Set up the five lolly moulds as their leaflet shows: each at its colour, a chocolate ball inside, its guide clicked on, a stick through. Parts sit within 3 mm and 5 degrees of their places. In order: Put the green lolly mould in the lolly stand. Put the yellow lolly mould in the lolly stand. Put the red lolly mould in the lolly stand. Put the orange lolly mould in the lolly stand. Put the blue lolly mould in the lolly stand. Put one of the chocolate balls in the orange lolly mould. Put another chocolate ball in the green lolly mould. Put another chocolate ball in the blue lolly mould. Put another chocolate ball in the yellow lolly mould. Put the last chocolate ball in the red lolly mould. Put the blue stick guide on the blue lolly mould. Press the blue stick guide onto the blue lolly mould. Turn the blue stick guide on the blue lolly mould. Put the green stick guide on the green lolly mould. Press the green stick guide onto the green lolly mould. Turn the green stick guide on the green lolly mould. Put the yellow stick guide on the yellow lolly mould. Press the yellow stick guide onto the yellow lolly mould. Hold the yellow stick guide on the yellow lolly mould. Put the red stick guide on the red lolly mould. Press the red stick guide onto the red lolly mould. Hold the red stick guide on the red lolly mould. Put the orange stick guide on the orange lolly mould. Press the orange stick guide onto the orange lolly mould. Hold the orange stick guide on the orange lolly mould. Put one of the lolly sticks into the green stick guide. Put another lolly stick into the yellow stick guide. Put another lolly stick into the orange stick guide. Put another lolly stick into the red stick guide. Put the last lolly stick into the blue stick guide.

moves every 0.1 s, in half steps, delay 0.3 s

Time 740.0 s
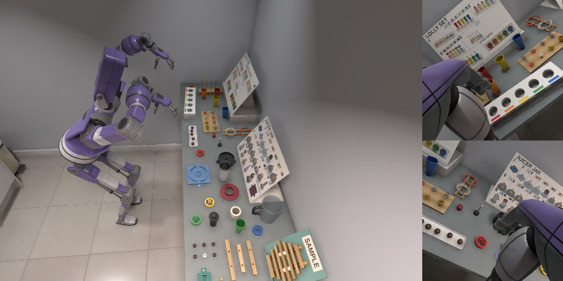C546 R445729523500600500600500499096t515488623i521606624m504606625r487607622e421691447 L429726640500600500400500501096t515512623i521394624m504394625r487393622e341716643

hold
R500496500 L500496500
R500486500e506500502 L498486499e496482499
R498472499e509492505 L498472499e492466498
R498458499501500498500e507478504 L498458501501500498500e492454498
R498448499e501468504 L500448500e498452501
R498438501e498462506 L498438499e503452503
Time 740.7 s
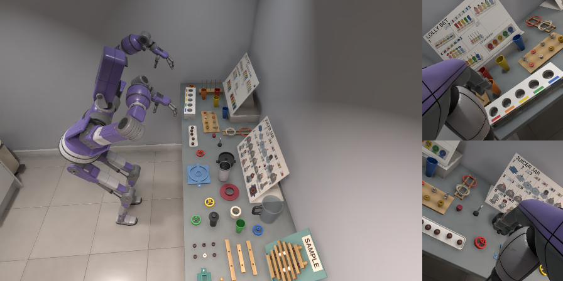C546 R445727523500600500600500499096t515488623i521606624m504606625r487607622e421691448 L428724640500600500400500501096t515512623i521394624m504394625r487393622e341715643

R499444502e495460505 L498444499e501452502
R500452500e493460502 L500452500e499458502
R498458499499500498500e492462500 L500458500501500498500e497460503
R498460499e492462500 L500462500e495462503
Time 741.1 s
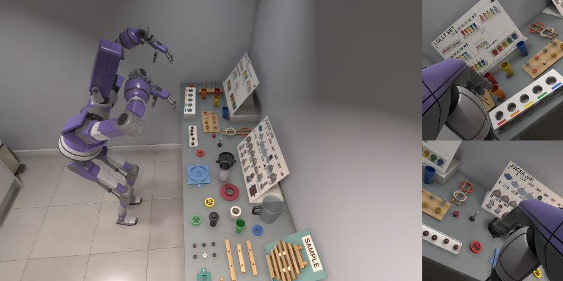C546 R445716523501600500600499499096t515488623i521606624m504606625r487607622e422685449 L428713640501600500400501501096t515512623i521394624m504394625r487393622e341705643

R498458499e490460499 L498458501e497462503
R500458500e488458499 L498458499e499460504
R500458500e486458498 L498458499e498462506
R498456499e484456499 L500454500501500498500e500460506
